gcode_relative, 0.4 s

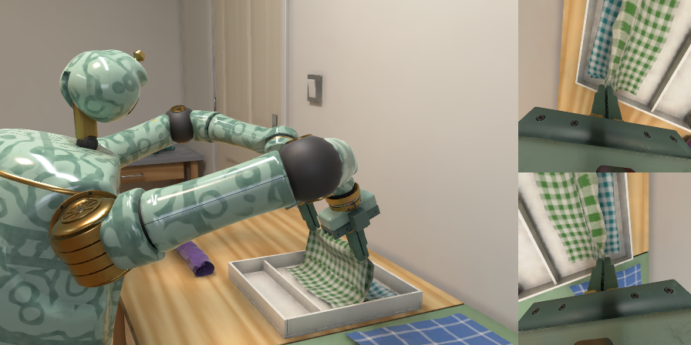R 655 -121 122, 37 5 -93, 93 1 37, 2. L 661 87 123, 37 -6 -93, -93 -1 -37, 2. Base. Camera 38 -1005 521, 40 89 -21, 91 -41 -1

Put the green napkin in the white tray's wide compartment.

T1 G91 G1 X13.7 Y-0.2 Z-19.1 A0.3 B-1.1 C0.0 S3.4
T2 G91 G1 X13.3 Y-0.6 Z-19.2 A0.1 B-1.4 C0.0 S3.4
